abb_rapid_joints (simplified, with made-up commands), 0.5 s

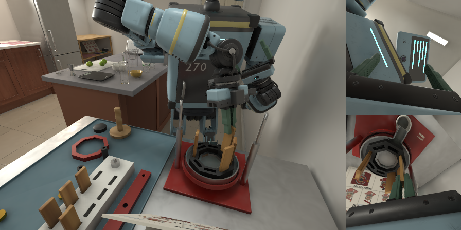R joints 122 18 -111 107 86 -62 -114, 456 -11 1060, 32 14 -94, -42 91 -1, 7. L joints -2 12 -10 140 -32 62 -137, 193 113 1234, -18 -58 79, 57 59 56, 110. Torso joints 501. Base. Camera 850 -213 1337, -86 7 -50, 7 100 3
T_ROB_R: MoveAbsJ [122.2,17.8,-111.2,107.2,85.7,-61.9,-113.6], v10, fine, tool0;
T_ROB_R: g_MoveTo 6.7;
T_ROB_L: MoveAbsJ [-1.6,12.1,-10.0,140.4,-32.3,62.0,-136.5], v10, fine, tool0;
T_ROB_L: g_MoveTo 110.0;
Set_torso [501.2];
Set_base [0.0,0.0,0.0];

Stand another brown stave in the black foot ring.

T_ROB_R: MoveAbsJ [120.5,17.5,-112.3,107.5,83.1,-60.8,-112.2], v40, fine, tool0;
T_ROB_R: g_MoveTo 0.0;
Set_base [-0.1,-0.2,0.0];
